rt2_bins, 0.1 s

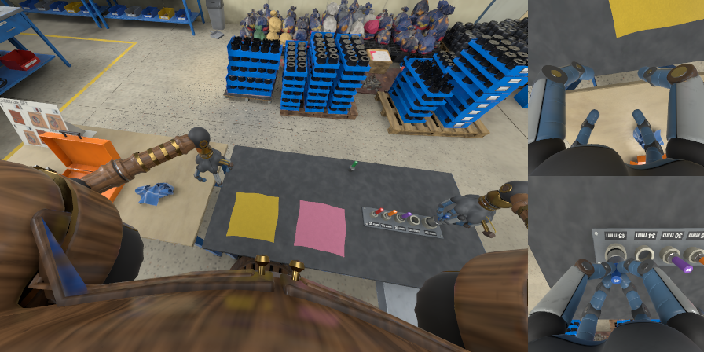R 479 -808 918, 0 0 -100, 72 69 0, 11, tips 0 -14 178, 16 0 178, 0 16 179, -15 0 179. L 534 328 949, 0 1 -100, -82 -57 -1, 110, tips 0 65 179, 65 0 179, 0 -65 179, -65 0 179. Base. Camera 102 7 1744, 50 8 -86, 15 -99 0

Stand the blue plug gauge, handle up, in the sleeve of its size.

0 128 128 127 128 125 128 255 128 128 128 128 128 128 128 128 128 128 128 128 128 128 128 128 128 128 111 128 128 128 128 128 128 128 128 128 128 128 128 128 128 128
